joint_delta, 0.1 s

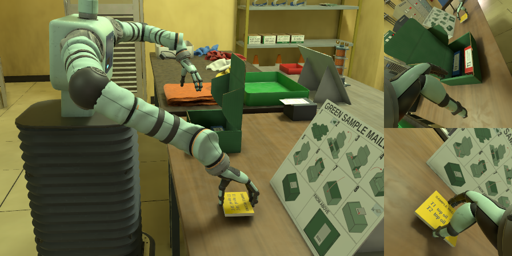R joints 27 85 -50 91 74 -29 35, 473 -497 34, 0 0 -100, 100 -2 0, 68, tips 13 1 105, 17 81 106, 4 82 105. L joints 45 80 -44 133 87 -61 33, 395 191 172, 1 1 -100, -65 76 0, 81, tips 12 10 103, 18 -89 104, 4 -89 105. Torso joints 254. Base. Camera 298 -1347 564, 6 93 -35, 100 -7 0

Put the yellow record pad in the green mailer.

R525521509562515446534485t502540493i499471499m500486500 L499501500500500501499500t500500500i500500500m500500500 B500500500
